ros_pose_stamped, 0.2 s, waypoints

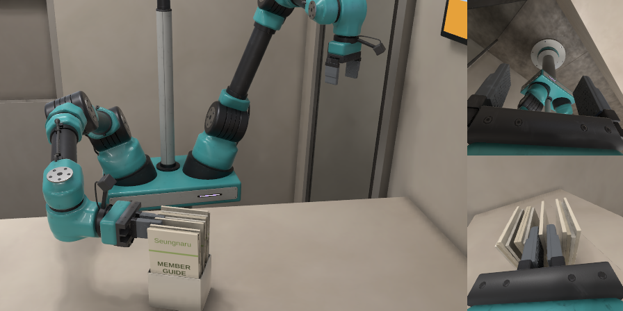R 874 -130 173, 40 91 0, 91 -40 0, 9. L 419 454 340, -1 0 -100, 54 -84 0, 94. Camera 1820 -218 733, -89 23 -39, 24 97 2
right_pose: {position: {x: 0.8736, y: -0.1301, z: 0.1728}, orientation: {x: -0.592, y: -0.385, z: -0.593, w: 0.387}}
right_gripper: {position: 0.0094}
left_pose: {position: {x: 0.4192, y: 0.4542, z: 0.3397}, orientation: {x: -0.959, y: -0.283, z: 0.005, w: 0.000}}
left_gripper: {position: 0.0940}

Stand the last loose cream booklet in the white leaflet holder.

right_pose: {position: {x: 0.8607, y: -0.1597, z: 0.1860}, orientation: {x: -0.592, y: -0.380, z: -0.592, w: 0.393}}
right_gripper: {position: 0.0097}
left_pose: {position: {x: 0.4193, y: 0.4541, z: 0.3390}, orientation: {x: -0.958, y: -0.287, z: 0.006, w: 0.002}}
